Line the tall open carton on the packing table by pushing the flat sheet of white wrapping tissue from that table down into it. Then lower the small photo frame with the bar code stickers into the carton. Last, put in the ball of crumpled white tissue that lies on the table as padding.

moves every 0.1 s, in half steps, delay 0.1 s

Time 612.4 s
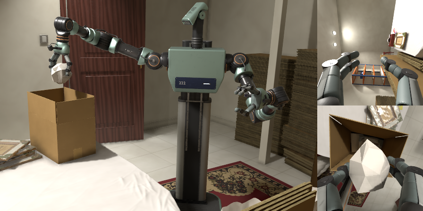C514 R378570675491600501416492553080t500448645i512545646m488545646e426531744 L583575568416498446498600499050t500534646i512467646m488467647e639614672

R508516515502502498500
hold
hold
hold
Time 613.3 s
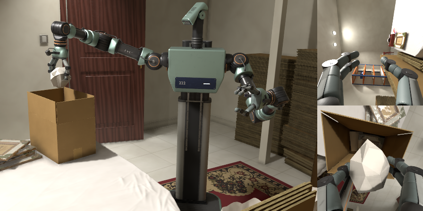C514 R378571675492600501416493554079t500449645i512545646m488545646e426531743 L583575568416498446498600499050t500534646i512467646m488467647e639614672

R510508515
R510522515502500498500
R510540513506500497500
R510562511508498497500
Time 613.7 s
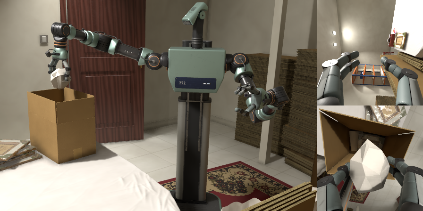C514 R378577674493600504416492553079t500449645i512545646m488544646e426533742 L583575568416498446498600499050t500534646i512467646m488467647e639614672

R512578513509496495500
R514592514511496494500
R516594516512494496500
R519592518512490496500
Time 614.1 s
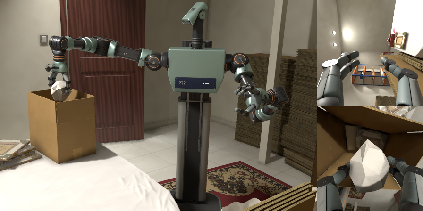C514 R378594674496599511414491550079t500449645i512545646m488544646e424539739 L583575568416498446498600499050t500534646i512467646m488467647e639614672

R521594519512488496500
R521590519510488497500
R521592521506488497500
R519588520502490498500
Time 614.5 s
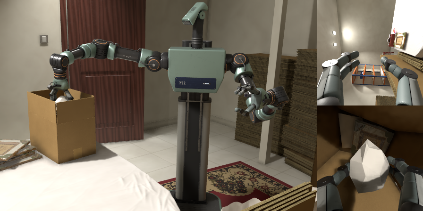C514 R380617674497598518409490540079t500449645i512545646m488544646e423542735 L583575568416498446498600499050t500534646i512467646m488467647e639614672

R517588520501492496500
R515584518500494498500
R512576514496496501500
R510566515494498501500
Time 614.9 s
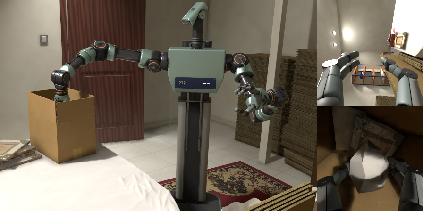C514 R381637674497599517407491536079t500449645i512545646m488544646e424543729 L583575568416498446498600499050t500534646i512467646m488467647e639614672

R508554515494500501500
R508542513494500501500
R508538511494500501500
R508532511496502503500
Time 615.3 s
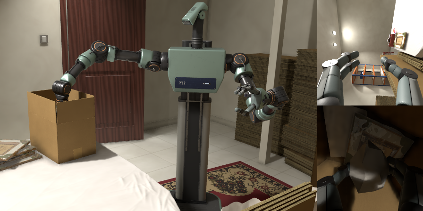C514 R381646674497599513407492536079t500449645i512545646m488544646e424544723 L583575568416498446498600499050t500534646i512467646m488467647e639614672

R508528511
R510520511498502502500
R510514511
R510504515498500500500
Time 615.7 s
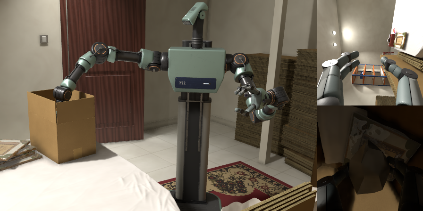C514 R381653673495599512408491537077t500450645i512543646m488544646e425545718 L584575568416498446498600499050t500534646i512467646m488467647e640614672

hold
R508494515
hold
hold
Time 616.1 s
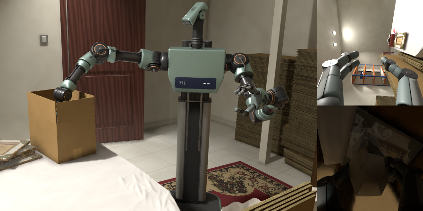C514 R381653673495599511407492537077t500450645i512543646m488544646e425545719 L583575568416498446498600499050t500534646i512467646m488467647e639614672

Rt500507500i500497500m500494500
Rt500501500i500499500m500499500
Rt500499500i500501500m500501500
Rt500497500i500503500m500502500
Rt500497500i500504500m500503500
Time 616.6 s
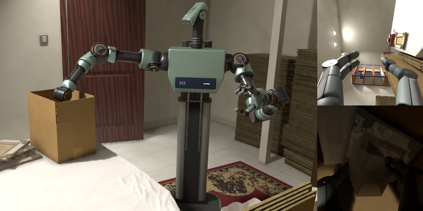C514 R381653673495599511407492537081t500447645i512544646m488546646e425545719 L583575568416498446498600499050t500534646i512467646m488467647e639614672

Rt500495500i500509500m500507500
Rt500489500i500516500m500515500
Rt500481500i500520500m500521500
Rt500486501i500520500m500515501
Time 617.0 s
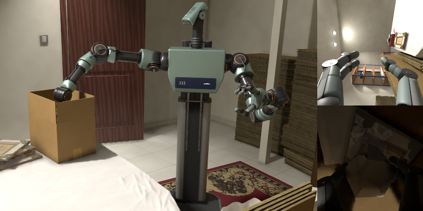C514 R381653673495599511407491537114t500432645i512563647m488564647e425545719 L583575568416498446498600499050t500534646i512467646m488467647e639614672

Rt500493501m500511500
Rt500496500m500505500
Rm500503500
Rt500499499
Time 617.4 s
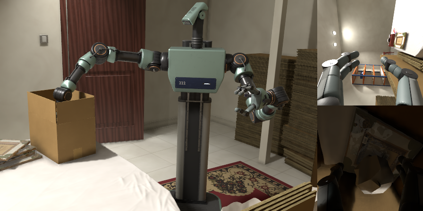C514 R380653673495599511407491537126t500426646i512572646m488572647e425545719 L583575568416498446498600499050t500534646i512467646m488467647e639614672

hold
hold
R510490515
R510484513502500500500
R512474513504498499500
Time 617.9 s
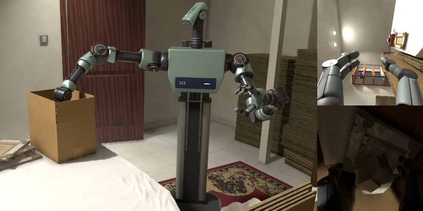C514 R381653673495599511407491537126t500427645i512572646m488572647e425545719 L583575568416498446498600499050t500534646i512467646m488467647e639614672

R514456512504496499500
R518434512506492499500
R518414512508490499500
R517404510508492501500
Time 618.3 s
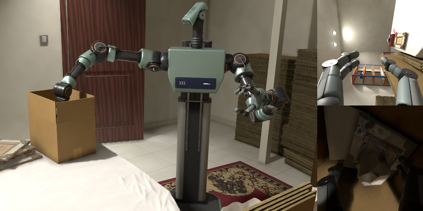C514 R382643672495599514406490531126t500427645i512572646m488572647e424542725 L583575568416498446498600499050t500534646i512467646m488467647e640614672

R517400510508494501500
R517402510506496501500
R515402508502498502500
R515404508500502502500
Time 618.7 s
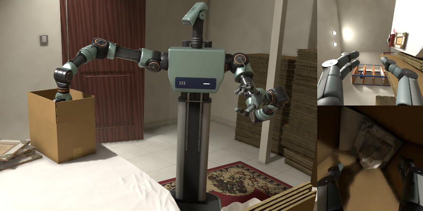C514 R383621670492598517404488527126t500427645i512572646m488572647e425538731 L583575568416498446498600499050t500534646i512467646m488467647e639614672

R515406506498504502500
R515406506496504503500
R517402504494504503500
R517406504494504503500
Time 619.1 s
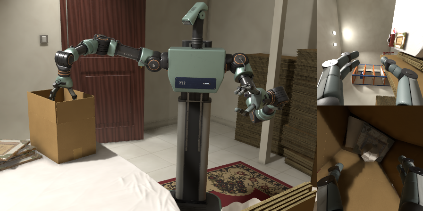C514 R385598667490598514406486530126t500427645i512572646m488572647e426532734 L583575568416498446498600499050t500534646i512467646m488467647e639614672

R520408499492504503500
R525416492493502505500
R530420482493502507500
R536428467493502509500
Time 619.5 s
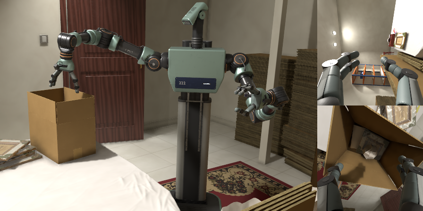C514 R388580663486599509407484532126t500427645i512572646m488572647e431520734 L583575568416498446498600499050t500534646i512467646m488467647e639614672

R544438456493502511500
R553444446493502511500
R557452444493502509500
R557462448493500509500
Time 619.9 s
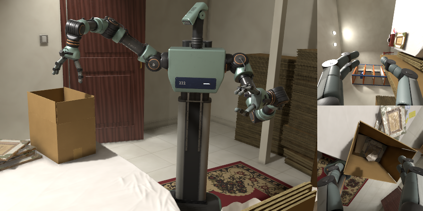C514 R397566651478597505409478534126t500427645i512572646m488572647e442506726 L583575568416498446498600499050t500534646i512467646m488467647e639614672

R554470454495500507500
R544480466495500505500
R528488480
R514496496
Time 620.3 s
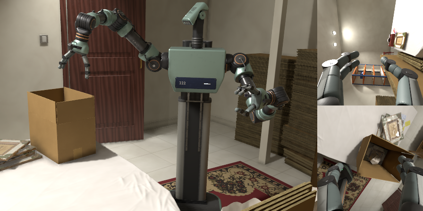C514 R407559640473596501410474535126t500427645i512572646m488572647e451499719 L583575568416498446498600499050t500534646i512467646m488467647e639614672

hold
hold
R505502507500500500500
hold
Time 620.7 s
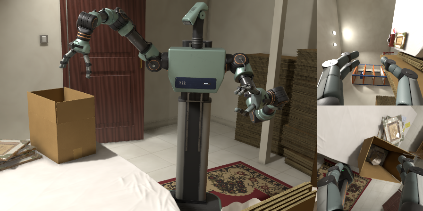C514 R407559640473596501410474535126t500427645i512572646m488572647e451499719 L583575568416498446498600499050t500534646i512467646m488467647e639614672

R505500505
hold
hold
hold
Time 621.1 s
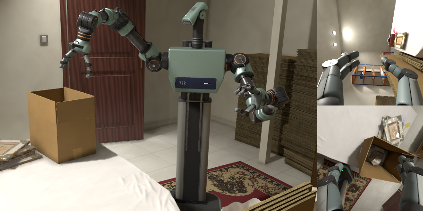C514 R407559640473596501410474535126t500427645i512572646m488572647e451499719 L583575568416498446498600499050t500534646i512467646m488467647e639614672

hold
hold
hold
hold
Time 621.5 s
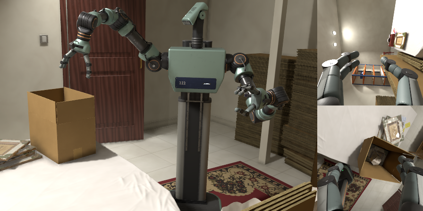C514 R407559640473596501410474535126t500427645i512572646m488572647e451499719 L583575568416498446498600499050t500534646i512467646m488467647e639614672

hold
hold
hold
hold
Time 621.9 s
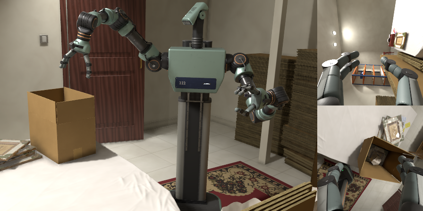C514 R407559640473596501410474535126t500427645i512572646m488572647e451499719 L583575568416498446498600499050t500534646i512467646m488467647e639614672

done
